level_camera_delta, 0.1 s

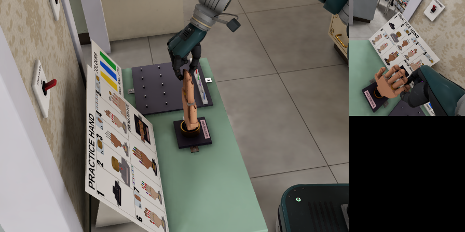R -11 706 907, -4 100 1, -85 -3 -53, 7, tips 16 32 124, 16 63 125, 7 45 63, -10 43 56, -22 41 51. Base. Camera 905, -4 69 72, 100 6 0

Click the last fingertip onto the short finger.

R500500500500500500504t500497500i500503500m500499503r500500501l500500502 B500500500
